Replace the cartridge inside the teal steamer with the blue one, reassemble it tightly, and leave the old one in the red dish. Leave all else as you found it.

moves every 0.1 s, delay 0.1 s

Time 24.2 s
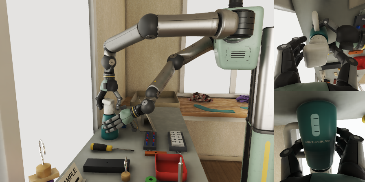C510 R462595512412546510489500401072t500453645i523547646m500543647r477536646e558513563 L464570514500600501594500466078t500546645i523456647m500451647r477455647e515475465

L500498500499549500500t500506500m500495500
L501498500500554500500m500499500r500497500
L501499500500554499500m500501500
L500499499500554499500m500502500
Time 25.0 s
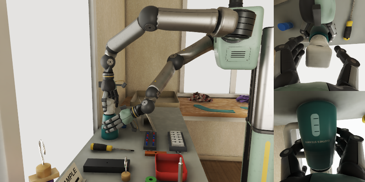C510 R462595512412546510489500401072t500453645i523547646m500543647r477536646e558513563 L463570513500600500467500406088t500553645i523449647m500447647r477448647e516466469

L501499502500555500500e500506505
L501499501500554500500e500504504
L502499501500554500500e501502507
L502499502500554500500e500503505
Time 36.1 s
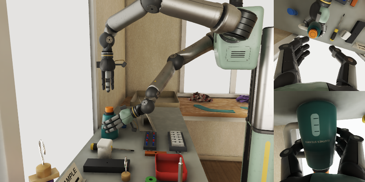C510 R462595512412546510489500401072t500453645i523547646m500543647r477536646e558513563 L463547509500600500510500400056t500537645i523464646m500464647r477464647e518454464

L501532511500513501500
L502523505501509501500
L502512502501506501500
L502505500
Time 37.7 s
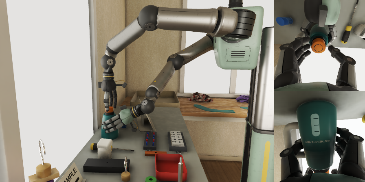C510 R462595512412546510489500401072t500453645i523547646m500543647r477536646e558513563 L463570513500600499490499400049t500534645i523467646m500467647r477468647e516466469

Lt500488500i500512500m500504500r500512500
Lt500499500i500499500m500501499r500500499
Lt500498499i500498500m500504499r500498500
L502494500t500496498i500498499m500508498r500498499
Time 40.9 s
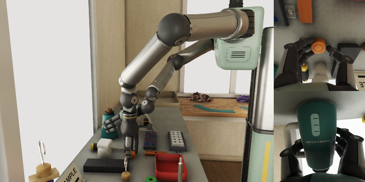C510 R462595512412546510489500401072t500453645i523547646m500543647r477536646e558514564 L492606456500600500490500400045t500530645i523476646m500467648r477476646e531484416

hold
Li500497500m500502500
hold
hold
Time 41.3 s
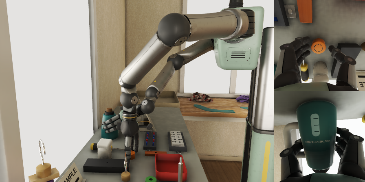C510 R462595512412546510489500401072t500453645i523547646m500543647r477536646e558514564 L492605456500600500490500400054t500536645i523466646m500465647r477466647e531484416

L501494501
L501487501
L500475502
L499465504t500498500i500502500m500502500r500502500
L496459510t500495500i500505500m500505500r500505500
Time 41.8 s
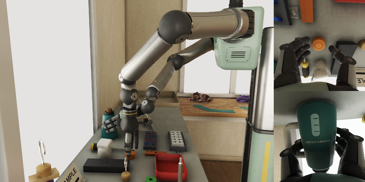C510 R462595512412546510489500401072t500453645i523547646m500543647r477536646e558514564 L492600457500600500490500400053t500536645i523465646m500465647r477465647e532481414

L493456517t500491498m500505499r500505499e494479506
L488457524t500499500i500501500m500501500r500501500
L485461530t500498500i500501500m500502500r500501500
L483467534t500501501m500501500
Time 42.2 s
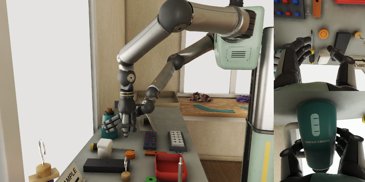C510 R462595512412546510488500401072t500453645i523547646m500543647r477536646e558513563 L488581464500600500490500400044t500531644i523469647m500469646r477470646e530472415

L481470537i500501500m500501500
L481474539
L480478541
L479481542
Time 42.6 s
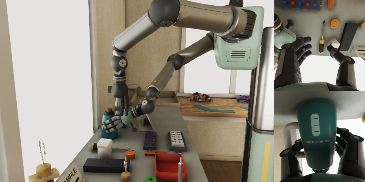C510 R462595512412546510489500401072t500453645i523547646m500543647r477536646e558513563 L479567481501600500490500400044t500532645i523470647m500470647r477470646e522467432

L478483543e486493548
L478486544500500501500e488495553
L478489544e491499553
L481495539e494505551
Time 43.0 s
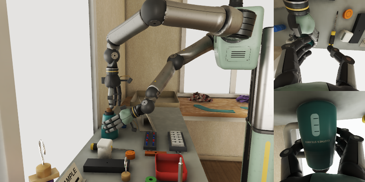C510 R462595512412546510489500401072t500453645i523547646m500543647r477536646e558513563 L469561498501600500490500400044t500532645i523470647m500470647r477470646e517464448

L484500533e497508546
L490503522e499508534
L496505511e500505519
L499503504e500505510
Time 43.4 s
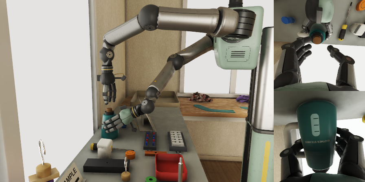C510 R462595512412546510489500401072t500453645i523547646m500543647r477536646e558513563 L462561513501600500491500400044t500532645i523470647m500470647r477470646e516466468

hold
hold
hold
hold
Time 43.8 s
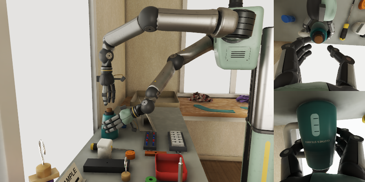C510 R462595512412546510488500401072t500453645i523547646m500543647r477536646e558514563 L461562513500600500490500400044t500532645i523470647m500470647r477470646e516467468

hold
hold
L502500500
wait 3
L503503500502500500500
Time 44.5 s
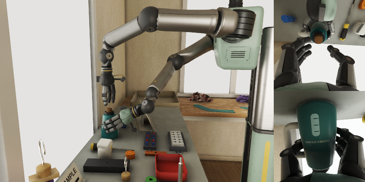C510 R462595512412546510488500401072t500453645i523547646m500543647r477536646e558514563 L461562513500600500490500400044t500532645i523470647m500470647r477470646e516467468

L503507499504500500500t500498500i500502500m500502500r500501500
L502513498505500500500i500501500m500501500
L501516498506500500500t500489498i500505499m500505499r500505499
L502516500t500497500i500503500m500503500r500502500
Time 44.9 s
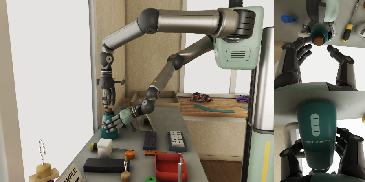C510 R462595512412546510489500401072t500453645i523546646m500543647r477536646e558514563 L461567513500600506490506401042t500531645i523471647m500471647r477470646e515469464

L502513500t500496500i500505500m500506500r500505500
L502506501t500495501i500507501m500507501r500507501
L502501501t500492500i500510500r500510500
Lt500489500i500511500m500499500r500511500
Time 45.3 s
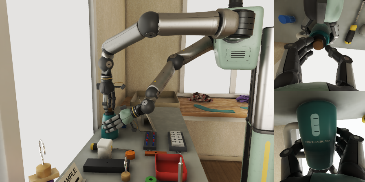C510 R462595512412546510489500401072t500453645i523546646m500543647r477536646e558513563 L461571513500600508490508401031t500524645i523477647m500476647r477477647e515473462

Lt500492497i500503499m500506498r500503499
Lt500481491i500507496m500513495r500507497
Lt500479488i500510494m500517494r500508495
Lt500478489i500514495m500520494r500510496
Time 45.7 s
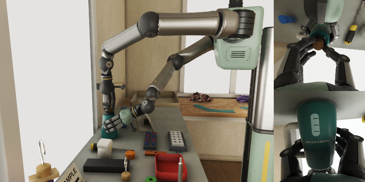C510 R462595512412546510488500401072t500453645i523546646m500543647r477536646e558514563 L461572513500600508491508401022t500516643i523482646m500476647r477485645e515473462

Lt500476488i500516495m500522493r500509497
Lt500473485i500518494m500524492r500508498
L502497501500500500500t500470483i500520493m500527491r500507498
L502494501t500473485i500518493m500525491r500503499
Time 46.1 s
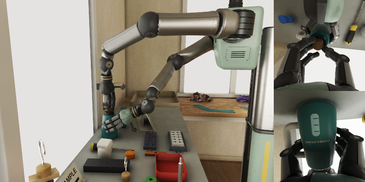C510 R462595512412546510488500401072t500453645i523546646m500543647r477536646e558514563 L461572513500600508491508401021t500515643i523483646m500476647r477496641e515473462

L501491501t500479490i500516494m500523493r500498501
L501487501500500500500t500476488i500517493m500525492r500498501
L502483501t500473484i500519492m500526490r500501500
L502477500t500471482i500520491m500527489
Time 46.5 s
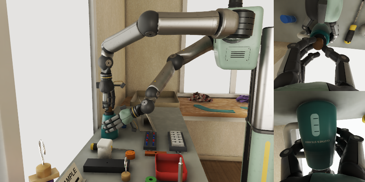C510 R462595512412546510488500401072t500453645i523546646m500543647r477536646e558513563 L461569513501600508491508401021t500515643i523483646m500477647r477496641e515472462

L502475500t500471483
L502476500i500521491m500529489r500503499
L502477500r500502499
L502478500
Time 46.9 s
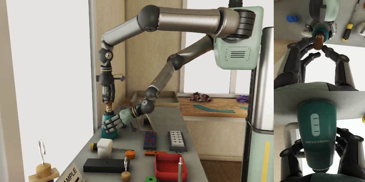C510 R462595512412546510488500401072t500453645i523546646m500543647r477536646e558513563 L461560513500600509491509401020t500514643i523483646m500476647r477499640e516467460

L502481500t500472484m500528489
L502485500
L502489500t500473485r500499501
L502494500
